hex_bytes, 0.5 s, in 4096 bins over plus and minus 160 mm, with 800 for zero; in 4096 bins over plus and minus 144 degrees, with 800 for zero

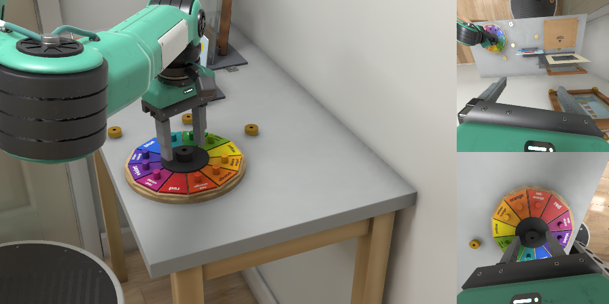R -86 539 866, 0 100 0, -76 0 -65, 55. L -58 75 1182, 0 100 0, -13 0 99, 110. Camera 1383, -1 54 84, 100 2 0

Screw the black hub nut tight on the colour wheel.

8509BF3027FF7FD7FD7FB8047FE7FE800800800000
